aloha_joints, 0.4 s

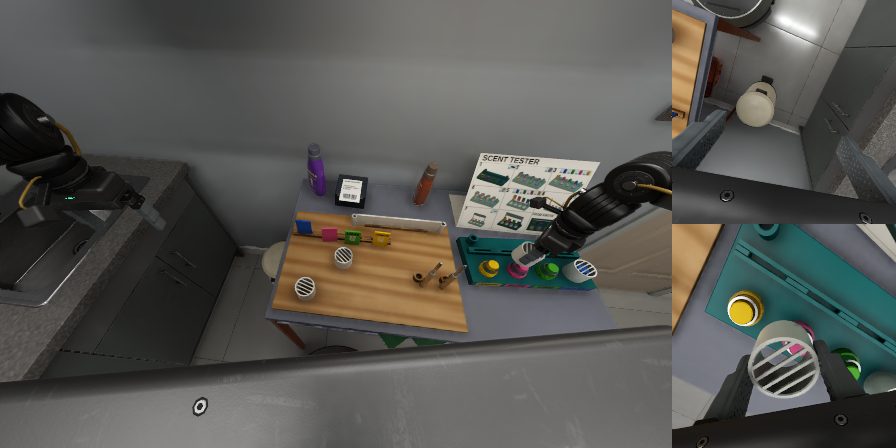R joints 104 80 -125 101 -69 -1 -106, 377 -576 146, 0 0 -100, 60 -80 0, 57. L joints 136 56 -130 125 -76 19 150, 414 395 338, 0 0 -100, 4 100 0, 110. Torso joints 885. Base. Camera 122 -6 710, 57 -4 -82, -8 -100 0
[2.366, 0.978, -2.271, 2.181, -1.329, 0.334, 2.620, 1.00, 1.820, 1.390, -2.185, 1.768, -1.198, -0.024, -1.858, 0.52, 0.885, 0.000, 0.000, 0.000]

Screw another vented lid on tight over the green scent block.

[2.365, 0.977, -2.271, 2.181, -1.329, 0.333, 2.619, 1.00, 1.785, 1.438, -2.203, 1.454, -1.157, 0.075, -2.664, 0.44, 0.885, 0.000, 0.000, 0.000]
